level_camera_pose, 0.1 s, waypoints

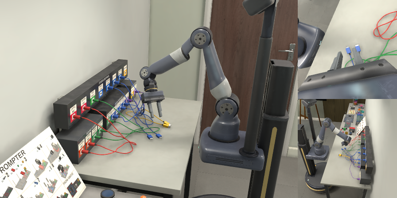R 59 646 1553, 22 82 -53, -93 0 -38, 34. Base. Camera 758, 1 34 94, 100 -3 0
R515662638522582447407500462034 B500500500

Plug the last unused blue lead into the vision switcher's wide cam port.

R517678636529582450413501450034 B501500499
